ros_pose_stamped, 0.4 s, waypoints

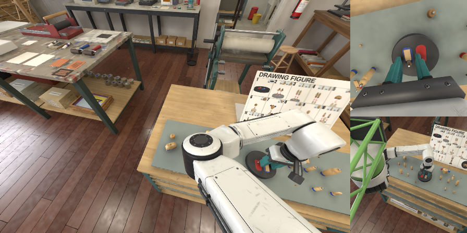R 670 -205 892, 0 0 -100, 23 97 0, 33. Base. Camera 518 194 1422, 62 -1 -79, -1 -100 0
pose: {position: {x: 0.6701, y: -0.2048, z: 0.8924}, orientation: {x: 0.117, y: 0.993, z: -0.001, w: 0.001}}
gripper: {position: 0.0330}
base: {forward: 0.0000, left: 0.0000, turn_left: 0.000}

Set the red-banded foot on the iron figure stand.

pose: {position: {x: 0.6742, y: -0.2273, z: 0.9305}, orientation: {x: 0.117, y: 0.993, z: 0.000, w: 0.001}}
